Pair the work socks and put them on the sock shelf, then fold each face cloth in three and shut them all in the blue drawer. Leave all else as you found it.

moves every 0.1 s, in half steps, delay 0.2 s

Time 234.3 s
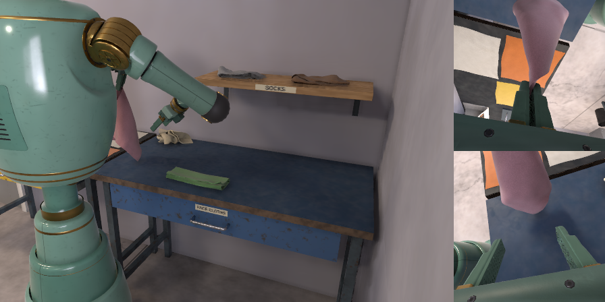C521 R431608582437571531543500590072e492564497 L387575605464592512466499406003e339501591

hold
hold
hold
hold
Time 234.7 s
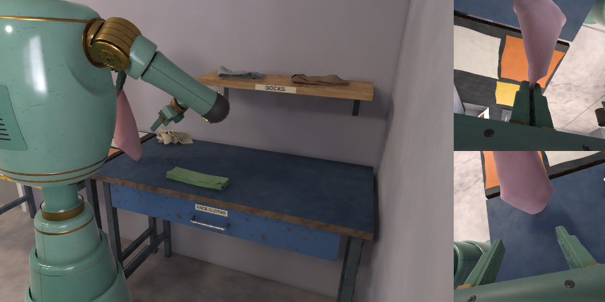C521 R431608582437571531543500590072e492564497 L387575605464592512466499406003e339501591

hold
hold
hold
hold
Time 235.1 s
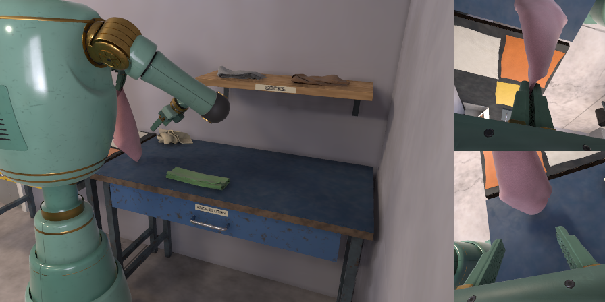C521 R431608582437571531543500590072e492564497 L387575605464592512466499406003e339501591

hold
hold
hold
hold
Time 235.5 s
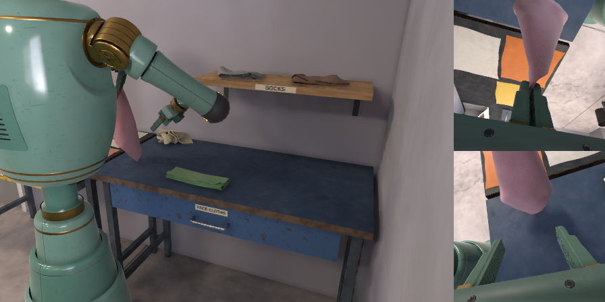C521 R431608582437571531543500590072e492564497 L387575605464592512466499406003e339501591

hold
hold
hold
hold
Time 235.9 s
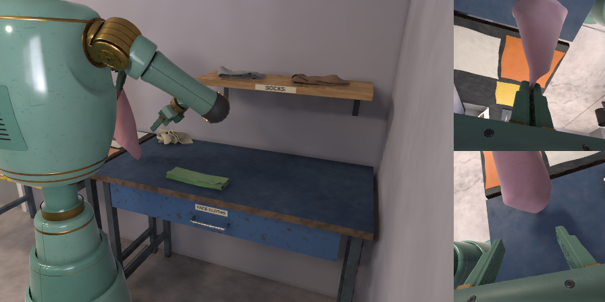C521 R431608582437571531543500590072e492564497 L387575605464592512466499406003e339501591

hold
hold
hold
hold
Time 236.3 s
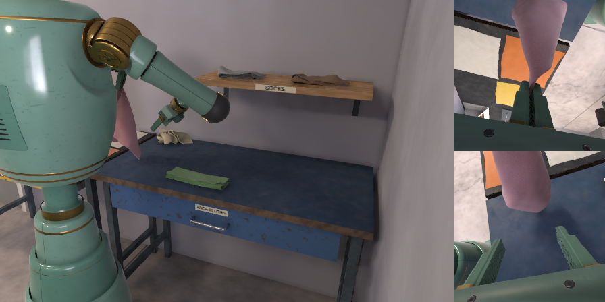C521 R431608582437571531543500590072e492564497 L387575605464592512466499406003e339501591

hold
hold
hold
hold
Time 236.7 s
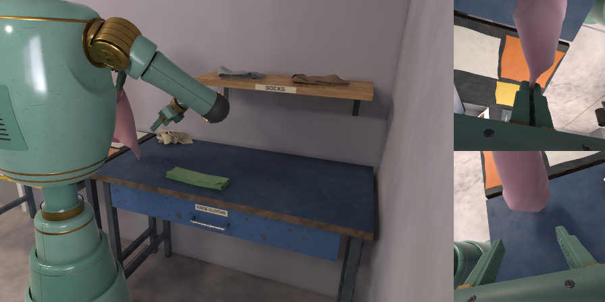C521 R431608582437571531543500590072e492564497 L387575605464592512466499406003e339501591

hold
L500496498
L500492498500500498500
L500492498
L498494500
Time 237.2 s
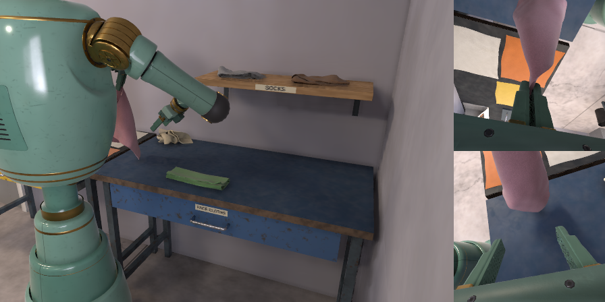C521 R431608582437571530543500590072e492564497 L387574605464592512466499406003e339500591

L498494500
L498494500
L500492500500498500500
L500492500500496500500
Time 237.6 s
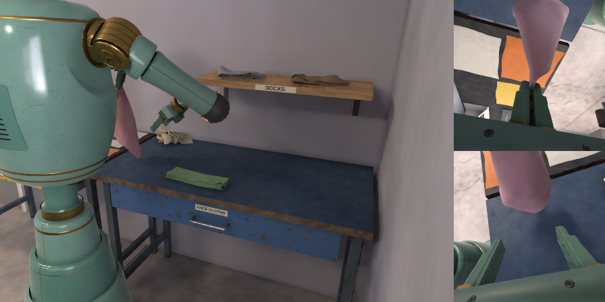C521 R431608582437571531543500590072e492564497 L387573605465593512466499406003e338500591

L500494500500496500500
L500494498500496500500
L500494498500494500500
L500494498500494500500
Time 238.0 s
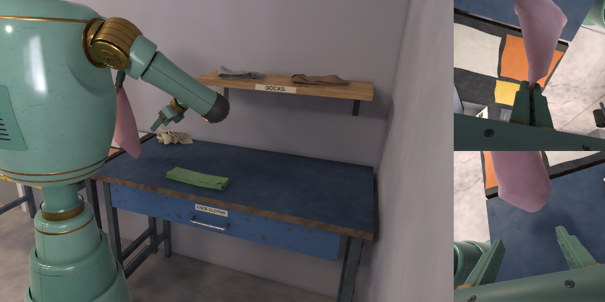C521 R431608582437571531543500590072e492564497 L387572605464593511468499405003e339499591

L500494500500494500500
L498494500500492500500
L498494500500490500500
L500494500500488500500
